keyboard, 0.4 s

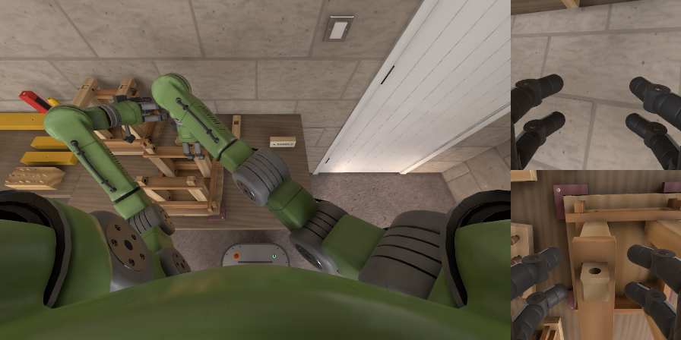R -207 576 383, -1 100 0, 0 0 -100, 53, tips 19 -35 146, 18 34 146, -18 34 146, -18 -35 146. L -339 475 485, 38 53 76, -92 14 36, 55, tips 18 36 146, 18 -35 147, -18 -36 146, -18 36 146. Base. Head 0 63. Camera 823, 0 89 45, 100 0 0

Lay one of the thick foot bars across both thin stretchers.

R> d65 r10 w13 z4 thumb 0 -1 1 index 0 0 1 middle 0 0 1
